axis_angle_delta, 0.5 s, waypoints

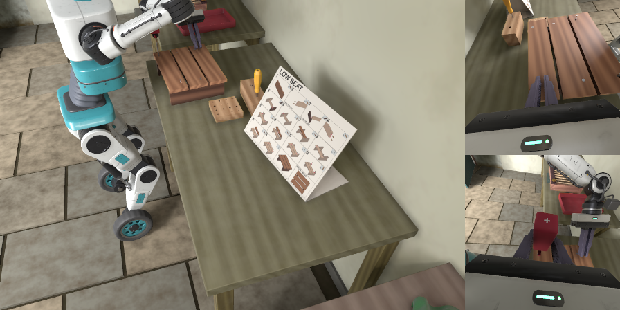R 329 113 255, 20 73 -65, 97 -25 2, 42. L 521 80 118, -6 -71 -70, -100 9 -1, 9. Base. Camera -66 -1475 998, 32 64 -70, 90 -44 0

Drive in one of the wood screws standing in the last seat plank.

right position: 0.4 0.3 -1.6; rotation: 0.72 0.57 -0.39 1.2; gripper: 2.8
left position: 0.0 0.0 -0.9; rotation: 0.83 0.52 -0.20 0.6; gripper: 1.0
base: 0.0 0.0 0.0
